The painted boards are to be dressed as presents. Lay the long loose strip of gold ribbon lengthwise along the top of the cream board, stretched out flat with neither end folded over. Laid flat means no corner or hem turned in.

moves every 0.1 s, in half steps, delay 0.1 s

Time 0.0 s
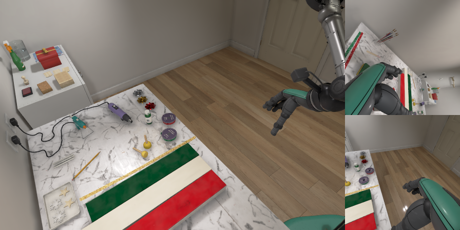C543 R567613368453588501517508598096t515488623i521606624m504606625r487607622l472604602e606542416 L593614237447494584580463548096t515512623i521394624m504394625r487393622l472396602e707638248

hold
Rm500498500
Ri498500500m500481499r500489501l500498501
Ri496500500m500456485r500458494l502476507
Ri495500500m502445462r502437467l506446496
Rm502459456r503450448l507439468
Ri498500500m502483469l505462455
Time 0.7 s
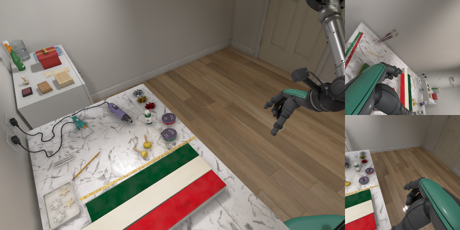C543 R567613368453588501517508598076t515488623i517605624m505552599r488550602l476562605e606542416 L593614237446494584580463548096t515512623i521394624m504394625r487393622l472396602e707638248

Rl501489465
Rm500499494l500500486
Rm500500496r500500495l501500495
R499500497498500499500l501501497
R494504492491504501500r500501497l500501497
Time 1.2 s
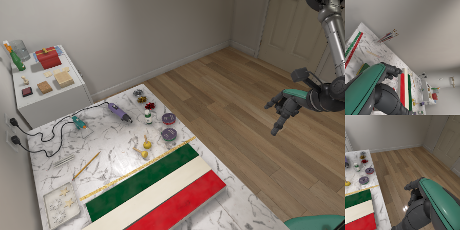C543 R567613368453588501517508598072t515488623i515605624m506544575r490540568l479538562e606542416 L593614237446494584580463548096t515512623i521394624m504394625r487393622l472396602e707638248

R490508481480512502500l500501499
R481512470466522501500
R471514456453532502500
R462514446440544502500e492564516
R453510441429554498500e496580522
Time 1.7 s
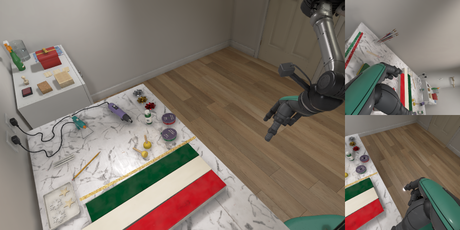C543 R561616357450585483538540583072t515488623i515606624m506544575r490540566l479539560e604551419 L593614237446494584580463548096t515512623i521394624m504394625r487393622l472396602e707638248

R442502443417566494500e504590525
R431494450410578491500e513596524
R418486467404590485500e519606524
R406478490398598477500e527612518
R396478525396606470500e538618513
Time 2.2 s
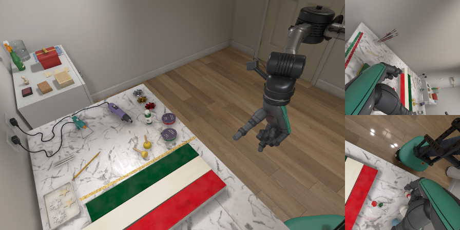C543 R541613346436568463575565490072t515488623i515606624m506544575r490540567l479539560e607574424 L593614237446494584580463548096t515512623i521394624m504394625r487393622l472396602e707638248

R391482561394610464500e550618509
R394494602395612461500e559610506
R402512644396612457500e566602500
R421532674399608456500e570592495
R446550695405604458500e573580492
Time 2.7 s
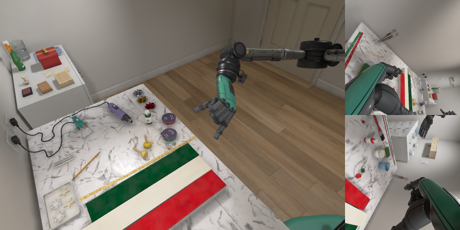C543 R517612369427563472532494405072t515488623i515606624m506544575r490540567l479539560e618596425 L593614237446494584580463548096t515512623i521394624m504394625r487393622l472396602e707638248

R473568703412596462500e572572487
R498578697422586468500e569560486
R519582679433576474500
R531576653444564478500
R534564618457550483500
